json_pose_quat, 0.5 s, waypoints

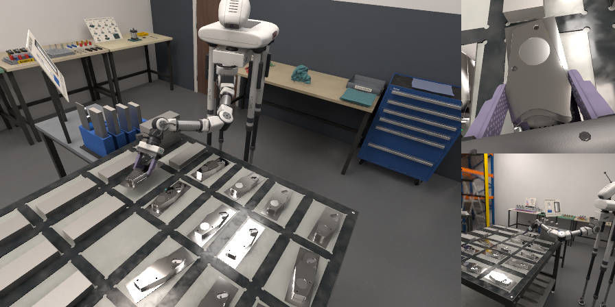R 1014 -119 66, 70 -6 -71, -11 -99 -3, 68. Base. Camera 1751 502 820, -78 -23 -58, -32 94 6
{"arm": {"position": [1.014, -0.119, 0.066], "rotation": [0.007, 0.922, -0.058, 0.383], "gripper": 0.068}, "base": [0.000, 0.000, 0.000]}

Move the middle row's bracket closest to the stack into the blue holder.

{"arm": {"position": [0.958, -0.236, 0.184], "rotation": [-0.108, 0.853, -0.332, 0.388], "gripper": 0.058}}
